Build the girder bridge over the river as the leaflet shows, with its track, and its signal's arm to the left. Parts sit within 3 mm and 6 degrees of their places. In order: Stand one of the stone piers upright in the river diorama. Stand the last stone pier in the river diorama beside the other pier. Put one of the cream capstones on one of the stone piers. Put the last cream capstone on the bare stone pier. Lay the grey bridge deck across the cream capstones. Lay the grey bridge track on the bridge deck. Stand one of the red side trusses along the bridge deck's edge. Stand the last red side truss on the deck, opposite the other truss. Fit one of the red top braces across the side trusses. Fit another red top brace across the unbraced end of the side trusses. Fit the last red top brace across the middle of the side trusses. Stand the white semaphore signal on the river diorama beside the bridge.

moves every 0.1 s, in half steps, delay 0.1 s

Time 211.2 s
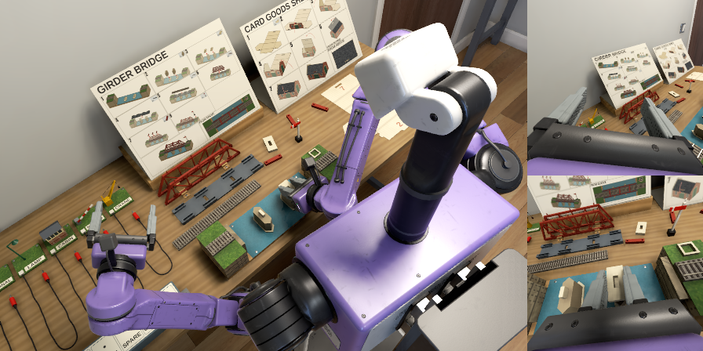C554 R494723402447557563576500565029e557638423 L411671360488509599593536508094e467732321

R501516498
hold
hold
hold
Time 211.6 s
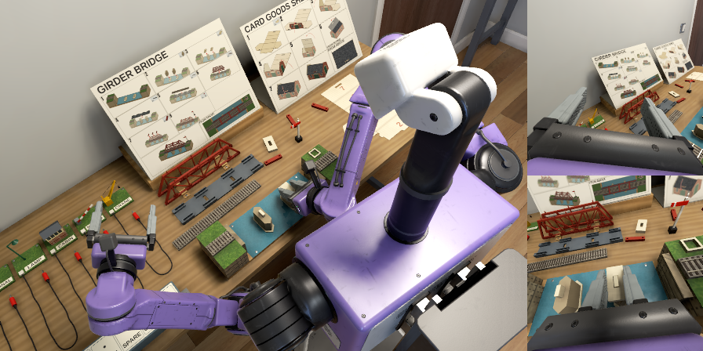C554 R494725402446556563576500564029e555640422 L411671360488509599593536508094e467732321

hold
R500504500498500499515
hold
hold
hold
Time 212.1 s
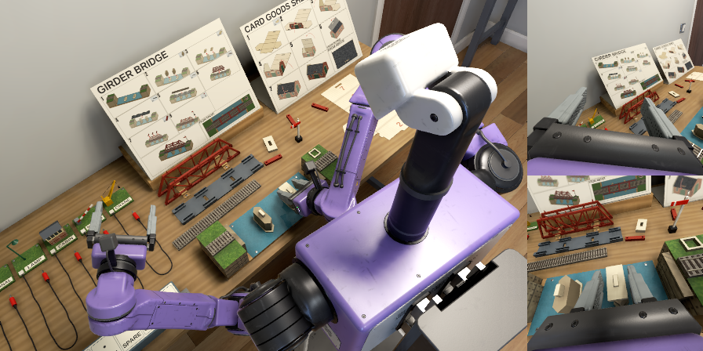C554 R494726402447556563576500564044e555640422 L411671360488509599593536508094e467732321

hold
hold
R508480493
R513462492
R509452519500506500500
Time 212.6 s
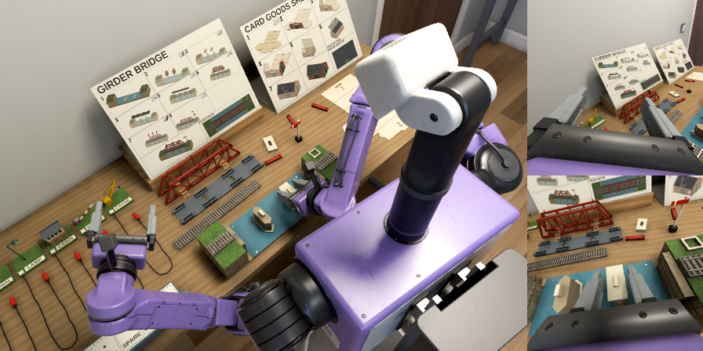C554 R494725402447557563577500564044e555640423 L411671360488509599593536508094e467732321

R498456558500514500506
R483470601500522500500
R472486630500528500503e545504523
R467502644500532500500
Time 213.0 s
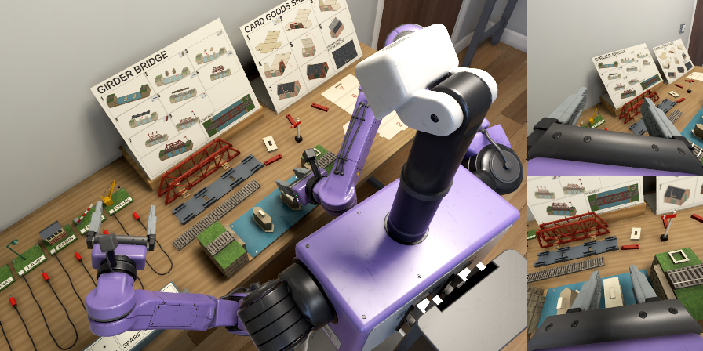C554 R494718408450557566580500560050e562637425 L411671359488509599593536508094e467732321

R464512647500536500500
R464522645500536500500
R464530642502532501500
R467540627502526501500
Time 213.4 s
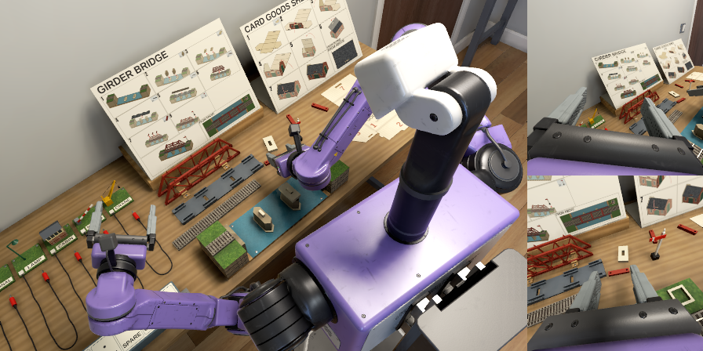C554 R488719432464557574590500544052e566640428 L411671360488509599593536508094e467732321

R471546605502518501500
R481536567
R491522533
hold
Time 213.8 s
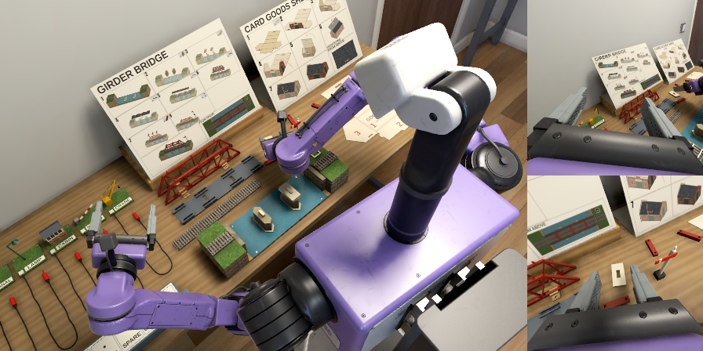C554 R484726450473556578595500532052e564648430 L411671360488509599593536508094e467732321

R499502502500500500500
R500500500
hold
R497512508
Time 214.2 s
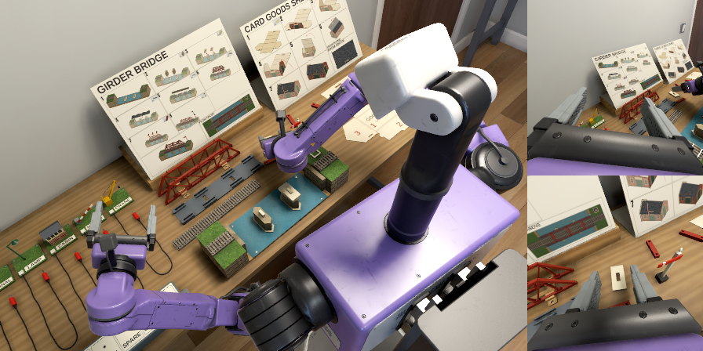C554 R483727451473556578595500532052e564649430 L411671360488509599593536508094e467732321

R494536522
R489554532
R490558535
R492550529
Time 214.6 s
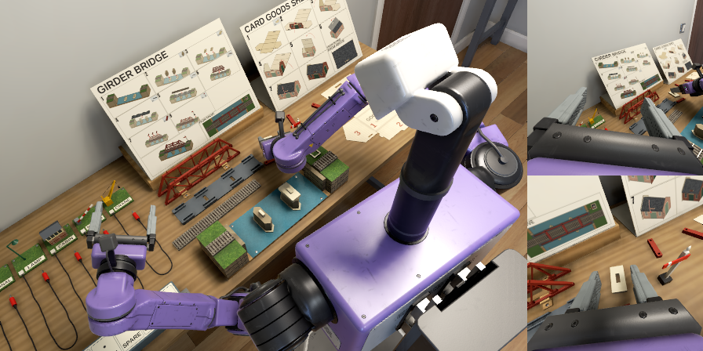C554 R482731454473556578595500532052e563652431 L411671359488509599593536508094e467732321

R495536521500500500500
R496524512
hold
hold
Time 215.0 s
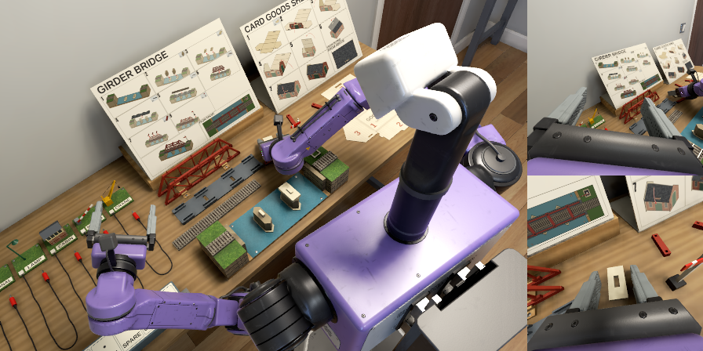C554 R481738458474556578595500532052e562658431 L411671360488509599593536508094e467732321

hold
R500500500500500500465
hold
hold
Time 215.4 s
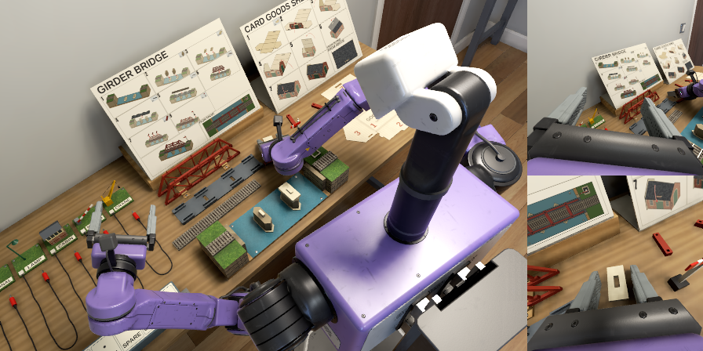C554 R481739458474556578595500532040e561658431 L411671360488509599593536508094e467732321

hold
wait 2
R500482497
R500462490
R498446469500496500500
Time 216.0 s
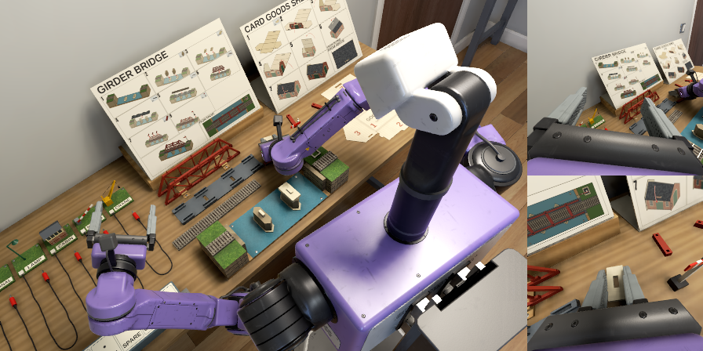C554 R481738458474556578595500532029e561658431 L411671360488509599593536508094e467732321

R496442440500492500500
R492444410500486500500
R490446389500484500500
R487452375500480500500
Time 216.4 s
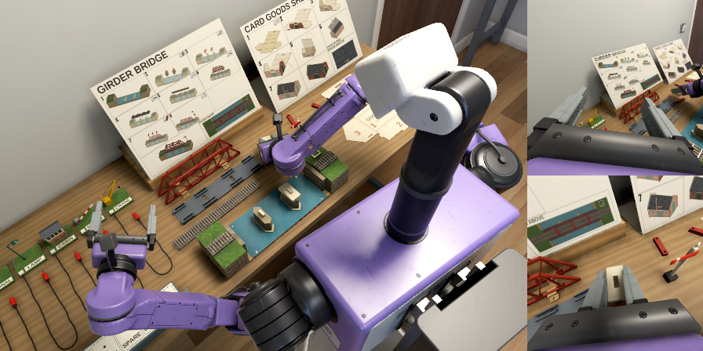C554 R480729448470556577593500537029e562651430 L411671360488509599593536508094e467732321

R489458369498478499500
R487462365500476500500
R488468363500476500500
R488472360500476500500
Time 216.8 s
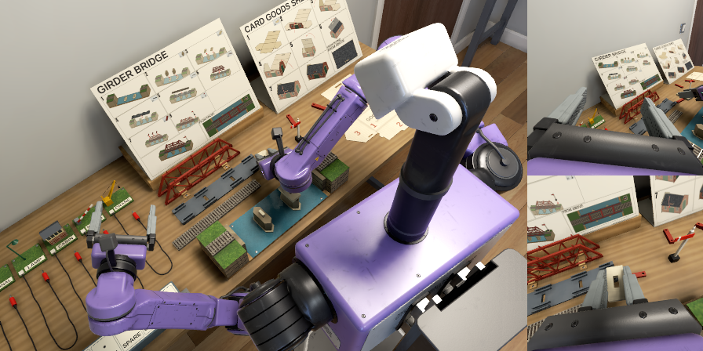C554 R478722427461557572588500548029e559645426 L411671360488509599593536508094e467732321

R488476363500476500500e451470455
R488480363501476498500e448476452
R489486369500478500500e446482448
R493494381500482500500e447494451
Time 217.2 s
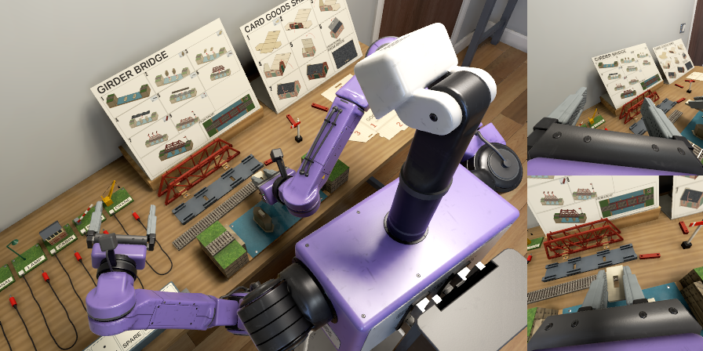C554 R476718405451556567581500559029e551640420 L411671360488509599593536508094e467732321

R493502398500488500500
R493512421500492500500
R497522443
R498518466
